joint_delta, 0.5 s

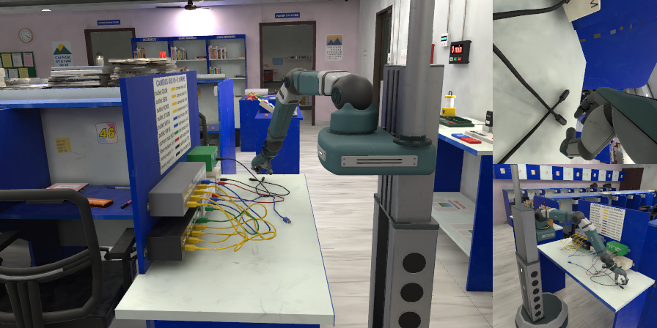R joints 65 80 65 -14 -50, 351 -674 31, -27 -52 -81, 89 -46 0, 12, tips 18 27 106, 18 65 108, 6 43 74. Torso joints 768. Base. Camera 249 1182 546, 10 -97 -24, -100 -9 -3

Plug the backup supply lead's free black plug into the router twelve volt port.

R498558439497498497t500501501i500500500m500500500
